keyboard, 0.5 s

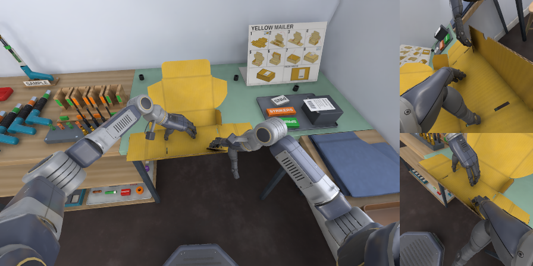R 83 592 331, -23 90 -36, -44 24 87, 96, tips 15 -37 106, 22 131 106, 4 130 108, -13 131 105, -30 124 85. L -85 625 478, 1 99 12, -99 3 -11, 96, tips 15 13 122, 21 -106 124, 4 -107 125, -13 -107 122, -28 -103 103. Base. Camera 1400, 0 78 62, 100 0 0

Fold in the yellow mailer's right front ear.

R> d38 r30 w39 e1 index -1 -1 1 L> x6 middle 0 1 0
